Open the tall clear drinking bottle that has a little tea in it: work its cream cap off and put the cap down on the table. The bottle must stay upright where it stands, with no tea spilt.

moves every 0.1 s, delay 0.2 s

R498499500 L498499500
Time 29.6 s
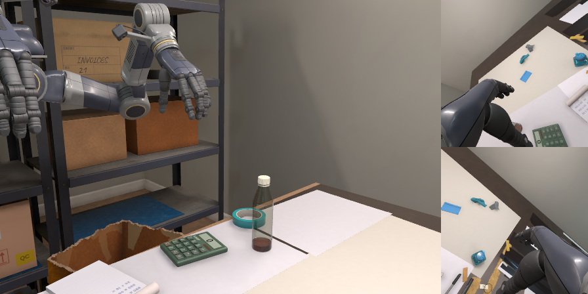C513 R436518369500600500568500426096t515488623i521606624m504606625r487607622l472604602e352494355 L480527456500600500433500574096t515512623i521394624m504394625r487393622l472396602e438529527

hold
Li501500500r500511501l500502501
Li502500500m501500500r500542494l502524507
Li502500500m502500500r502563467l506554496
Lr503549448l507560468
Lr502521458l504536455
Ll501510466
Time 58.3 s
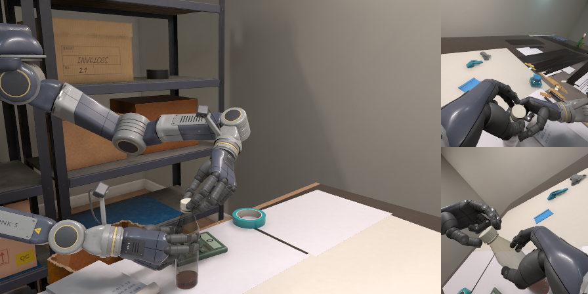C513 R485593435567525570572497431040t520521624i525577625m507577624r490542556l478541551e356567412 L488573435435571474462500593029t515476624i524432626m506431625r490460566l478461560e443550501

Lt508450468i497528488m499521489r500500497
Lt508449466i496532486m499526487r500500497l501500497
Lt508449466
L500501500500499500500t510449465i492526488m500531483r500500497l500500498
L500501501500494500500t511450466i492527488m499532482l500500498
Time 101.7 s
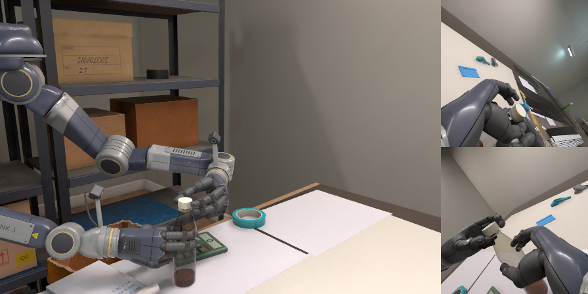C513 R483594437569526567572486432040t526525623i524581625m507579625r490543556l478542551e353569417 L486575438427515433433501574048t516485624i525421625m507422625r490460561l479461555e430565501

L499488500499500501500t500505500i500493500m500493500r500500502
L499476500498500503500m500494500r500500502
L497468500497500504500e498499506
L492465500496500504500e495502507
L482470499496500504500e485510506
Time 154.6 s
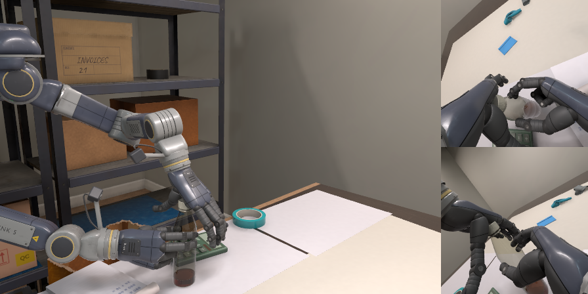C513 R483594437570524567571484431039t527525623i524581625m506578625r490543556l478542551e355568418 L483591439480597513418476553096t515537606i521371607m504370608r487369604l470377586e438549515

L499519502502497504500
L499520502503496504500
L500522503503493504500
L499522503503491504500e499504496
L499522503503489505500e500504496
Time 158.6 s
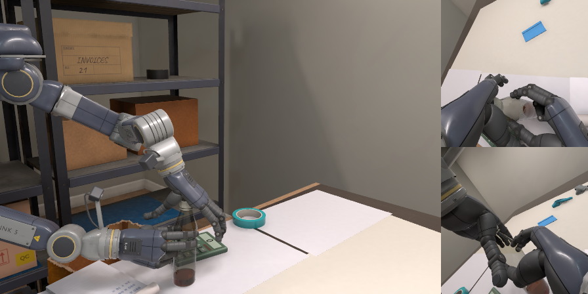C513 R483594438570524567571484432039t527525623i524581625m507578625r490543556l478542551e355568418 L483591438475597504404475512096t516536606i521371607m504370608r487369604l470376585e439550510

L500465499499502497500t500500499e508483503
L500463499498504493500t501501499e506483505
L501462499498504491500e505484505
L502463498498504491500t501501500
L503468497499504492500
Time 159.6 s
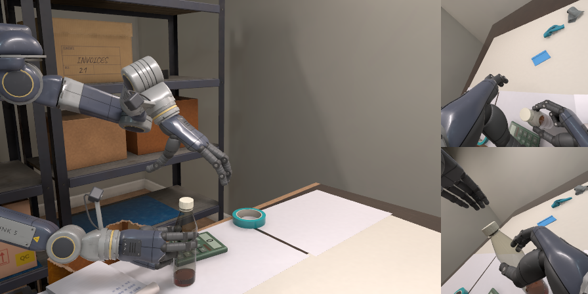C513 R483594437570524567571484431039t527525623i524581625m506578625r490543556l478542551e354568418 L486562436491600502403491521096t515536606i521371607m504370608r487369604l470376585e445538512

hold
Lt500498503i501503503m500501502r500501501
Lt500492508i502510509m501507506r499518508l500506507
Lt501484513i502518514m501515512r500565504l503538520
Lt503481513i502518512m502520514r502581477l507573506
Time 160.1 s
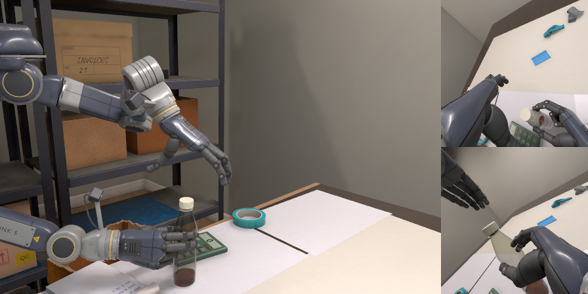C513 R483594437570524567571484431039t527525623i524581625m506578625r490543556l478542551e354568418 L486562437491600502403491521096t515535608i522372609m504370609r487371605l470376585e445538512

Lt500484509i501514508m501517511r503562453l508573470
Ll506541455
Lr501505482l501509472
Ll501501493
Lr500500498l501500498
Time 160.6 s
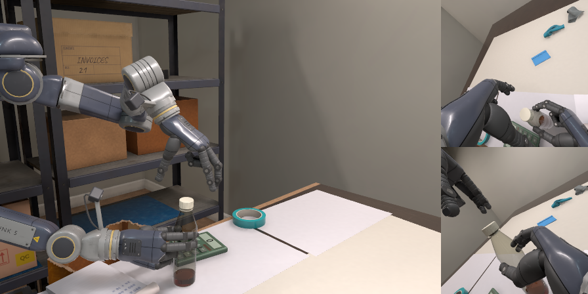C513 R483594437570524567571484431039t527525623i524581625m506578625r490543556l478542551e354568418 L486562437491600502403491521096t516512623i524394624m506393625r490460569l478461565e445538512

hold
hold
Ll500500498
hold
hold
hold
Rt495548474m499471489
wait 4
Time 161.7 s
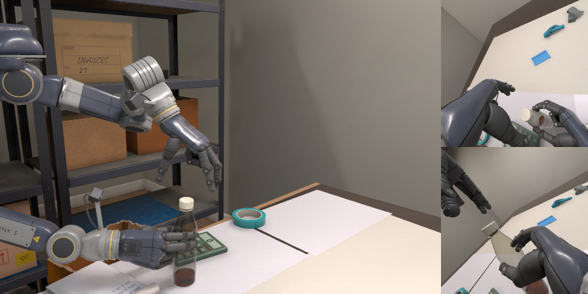C513 R483594437570524567571484431039t527525623i524581625m507578625r490543556l478542551e354568418 L486562437491600502403491521096t515512623i524394624m506394626r490460566l478461560e445538512

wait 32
Rt494548474i497467491
hold
hold
hold
hold
hold
hold
hold
hold
L502500503495502503500t500488501i500510501m500507499
L505500506489504506500t500485501i500515501m500512499
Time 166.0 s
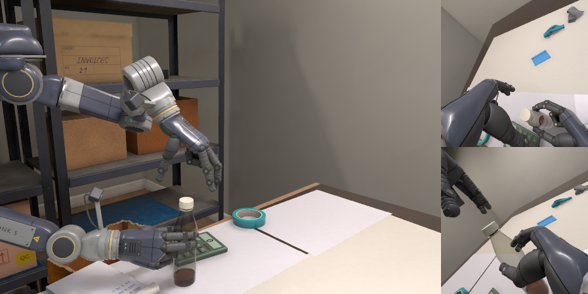C513 R483594437570524567571484431039t527525623i524581625m507578625r490543556l478542551e354568418 L486562437491600502403491521096t515512623i524394624m506394626r490460566l478461560e445538512

L508501510484505508500t500493501m500512500e483517516
L509502512481506509500t500496500i500504500m500506501e481519515
L510504513478507511500t500497500m500501500e479523512
L511507513475508512500t500485500i500505501m500505500r500500499l500500499
L510510513473508513500t500499500i500501500m500503500r500500501l501500500
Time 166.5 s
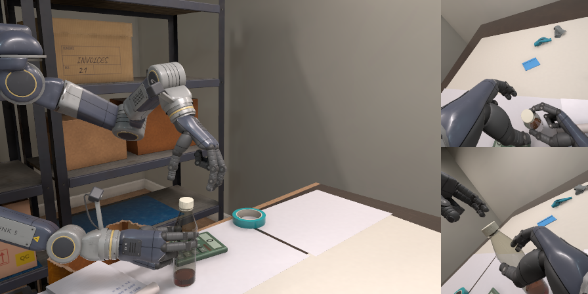C513 R483594437570524567571484431039t527525623i524581625m507578625r490543556l478542551e354568418 L489562440477595478407485533077t515499625i524409625m506407626r490460566l478461560e438544518

L508513513473508513500r500500501
L505516511474508513500
L502518507474509513500
L498518502474509513500
L495517499474509513500
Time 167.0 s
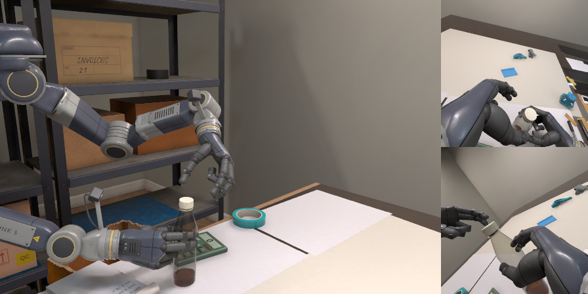C513 R483594437570524567571484431039t527525623i524581625m507578625r490543556l478542551e354568418 L492568445450565442418485555072t515497625i524410626m506410625r490460566l479461560e429558517

L492515496475508513500
L491512494476507513500
L491509493480506510500
L491507493486505507500e504501489
L492503493493503504500
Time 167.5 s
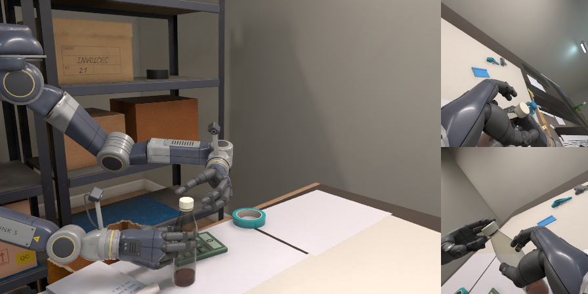C513 R483594437570524567571484431039t527525623i524581625m507578625r490543556l478542551e354568418 L488574443430519431430496571072t515497625i524410626m506410625r490460566l479461560e430564506

L492501494
L493500495
L495501496500500500500
hold
L499500499
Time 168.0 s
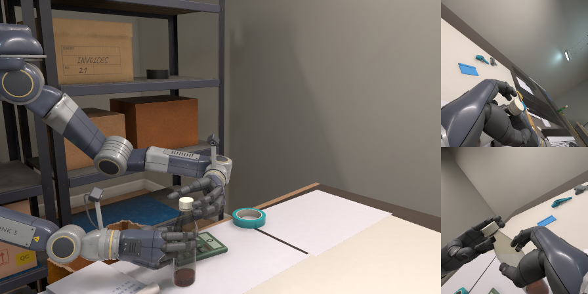C513 R483594437570524567571484431039t527525623i524581625m507578625r490543556l478542551e354568418 L484575440427509433432500574072t515497625i524410626m506410625r490460566l479461560e429566503

hold
hold
Lt500496500i500504500m500504500
Lt500489500i500511500m500512500
Lt500489500i500511500
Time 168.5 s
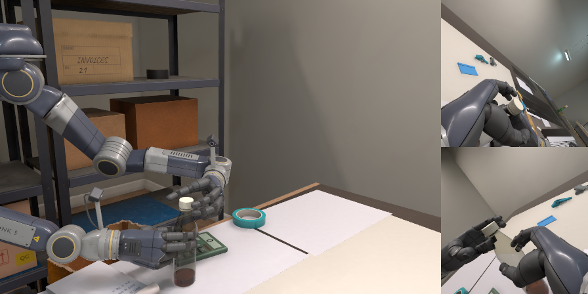C513 R483594437570524567571484431039t527525623i524581625m507578625r490543556l478542551e354568418 L484575440427509433432500574072t515497625i524410626m506410625r490460566l479461560e428567503

Lt500494500i500502500m500503500r500500499
Lt501474495i499512498m500512497r500500498l500500498
Lt504453483i498525495m500523492r500500497l500500497
Lt506447474i497531492m499528489r500500497
Rt497549474m498471488 Lt499520504i501496501m501493502r500500502l500500502
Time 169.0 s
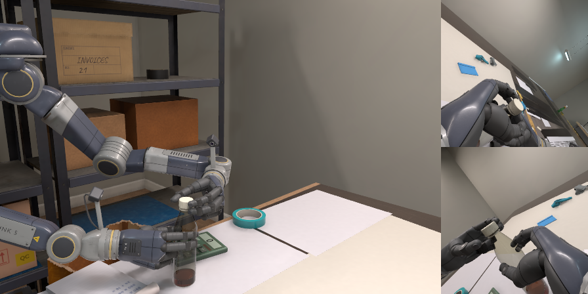C513 R483594437570524567571484432039t527524623i524580625m507577625r490543556l478542551e354568418 L484575440427509433432500574033t516472623i523424625m506426624r490460565l479461559e428567503

Lt498525504i501494501m501491503r500500502l500500502
Lt499527503i502494501m501490503r500500502
Lt499510500i501497500
Lt500498500m500501500
Lt500491500i500504500m500506499
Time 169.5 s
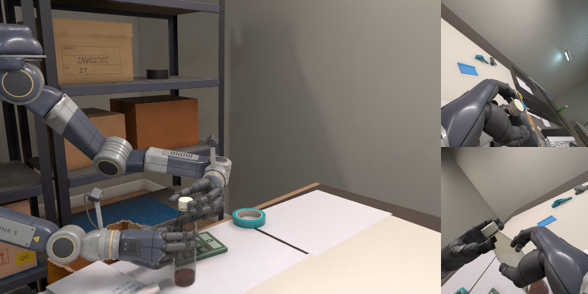C513 R483594437570524567571484431039t527524623i524580625m507577625r490543556l478542551e354568418 L484575440427509433432500574054t515489625i524420626m506420626r490460565l479461559e428567503

Lt500486500i499512500m500513499
Lt500488500i499502500m500513500
Lt500496500i499502499m500501499
Lt501490497i499508498m500505497r500499499l500500499
Lt504470487i498520495m499516492r500499498l501499498
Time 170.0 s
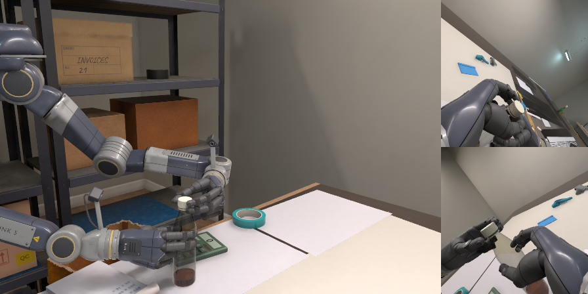C513 R483594437570524567571484432039t527523624i524579625m507577625r490543556l478542551e354568418 L484575440427509433432500574034t515475624i524424626m506428627r490460566l479461559e428567503

Lt507453473i497530490m499526488r500500497l501500497
Lt507456471i497530488m499526487r500500497l501499497
Lt507454470i497534487m499530487r500500497
Lt507455469m499530486r500500497l500500498
Lr500500497l500500498
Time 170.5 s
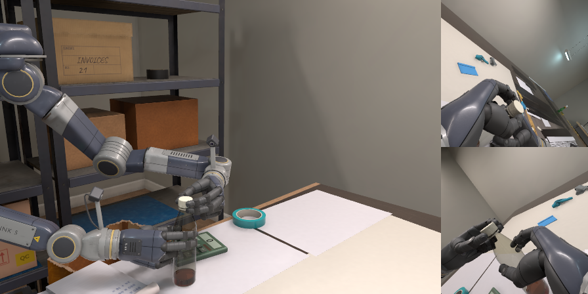C513 R483594438570524567571484432040t527523624i524579625m507577625r490543556l478542551e354568418 L484575439427509433432500574021t516466622i522429625m505431623r490460562l479460556e428567503

Lt508453467m499528486l500500498
Lr500499497l500499498
hold
hold
L501499501499497500500r500499499l500499499
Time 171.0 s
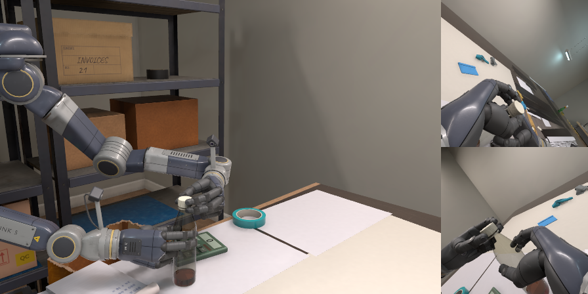C513 R483594438570524567571484432040t527523624i524579625m507577625r490543556l478542551e354568418 L484576440427509433432500574021t516467622i526430625m507432624r490459558l479459553e428567503

L503500501499494500500
L503500501500492500500
L504500501500490500500i493533486r499499499l500500499
L504500502499488500500
L504500502499487500500
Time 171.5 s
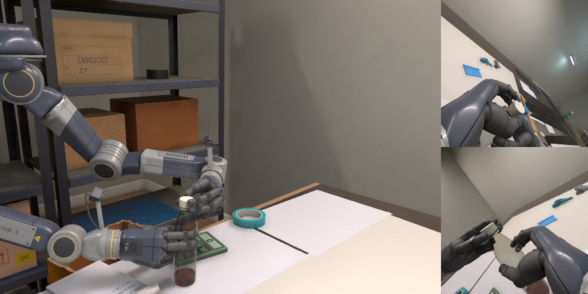C513 R483594438570524567571484432040t527523624i524580625m507577625r490543556l478542551e355568418 L485576439432509427427500568021t517467622i526430625m507432624r490458557l478458551e425569504

L504500502500487500500
L503500502500488500500
L503500502500491499500
hold
L504500502t506454468i493535484r500499500
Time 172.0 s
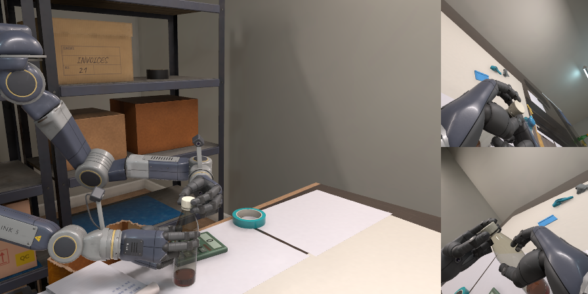C513 R484594437569524568572485432041t527524623i524581626m507578626r490543556l478542551e355567417 L486576439447509416416500554021t517466622i527429626m507432625r490457556l478458551e415576504

hold
L504500502500496500500
L503501502500490500500
L502501503500485500500
L502501503500488500500t506455469m499528484
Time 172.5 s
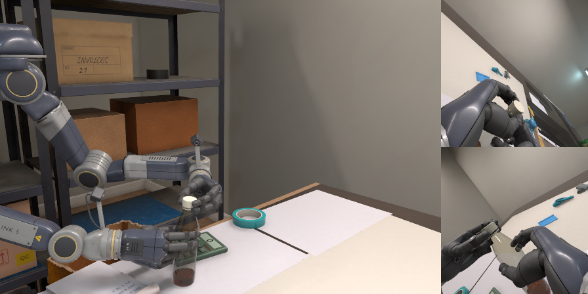C513 R484594438569524568572485432040t528524623i524581626m507578626r490543556l478542551e355567417 L486575439449509414414500551021t517466621i522429626m506432625r490457556l478458551e414577504

hold
Li498532486m499526486
hold
Lt504456472i498530487m499524487
L501499503t501462478i496526489m498520490r500500499
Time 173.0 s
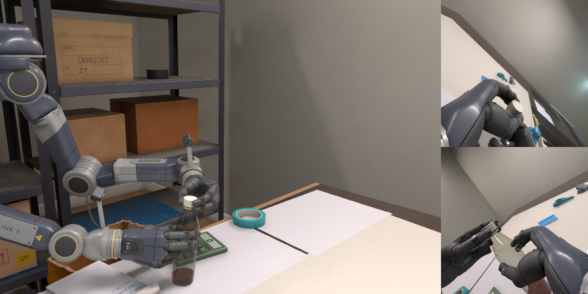C513 R484594438569525568572485432040t528524623i524581626m507578626r490543556l478542551e355567418 L486576439459509409409501542018t518466621i523432625m507434624r490457556l478458551e407580502

L500499502t500472488i499519494m498514494
L501499502500500500500t500490497i502508498m500505498
L502499502500503500500t501501500i501499500m501499500r500500501
L503499502500505500500t501501499i501497500m501498500e513492508
L503498502500506500500t501502499i501496500m501497500
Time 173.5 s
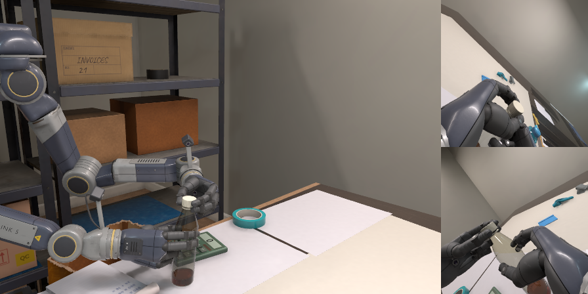C513 R483594438569525568572484432040t528524623i524581626m507577625r490543556l478542551e355567418 L486576438457509410410500543021t518469623i522431625m507434624r490457555l478458550e407580502

L502498503500504500500t500505500i501495500m500495500r500500501l500500501
Lt498516501i501487500m500485500r500500503l501502503
Lt497520502i500487500m499480500r500502506l501502505
Lt497514501i500493500m499489500r500501503l500501503
Lt498506501m499498500r500503504l500501505
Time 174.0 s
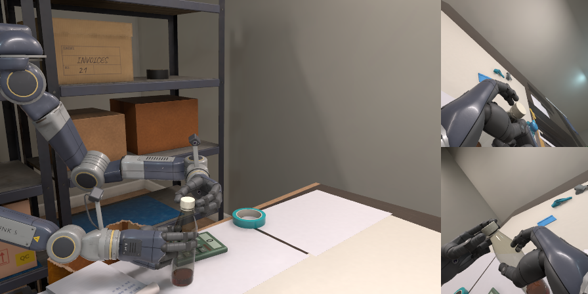C513 R483594437570524567571484431039t528524623i523580625m507577625r490543556l478542551e354568418 L486575439451509413413500549046t518481623i524419625m508421625r490457558l478460553e412577504

Lr500502504
L501500501499502500500t499506500i500494500m499496500l501500504
L502500503498504501500
R496514501499500503500 L503499505498506502500r500499501
R495514501499500502500 L504499507498506502500t500502500
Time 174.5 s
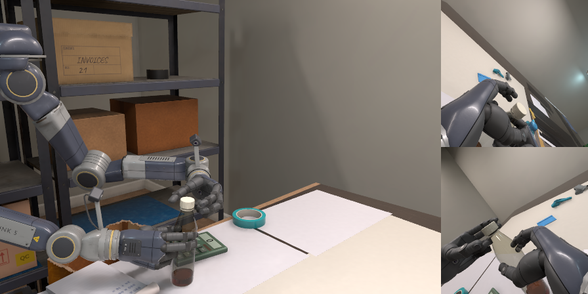C513 R483594437570524567571484431039t528524623i523580625m507577625r490543556l478542551e354568418 L487575440450508414414500551067t515494624i524412625m506412625r490460565l479461559e413577504

R493514501498500501500 L503498507497506502500
R493514501498500500500 L501497506497506502500
R493514501499500500500 L500497505498506501500
R494514502499500500500 L499497504498505501500
R494514501 L499497503498504501500
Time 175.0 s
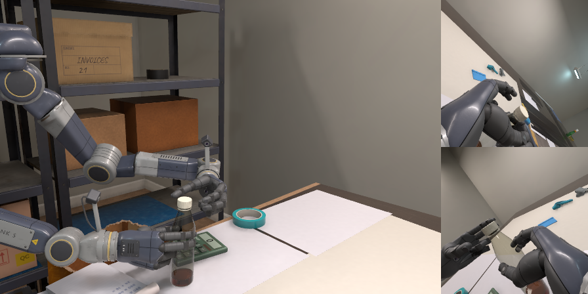C513 R482594437571523567570481432039t528524623i523580625m507577625r490543556l478542551e354569419 L488574443440502420420500560073t515497624i524409625m506410625r490460566l479461560e420572505

R495513501499500502500 L499498501
hold
hold
hold
Li500499500
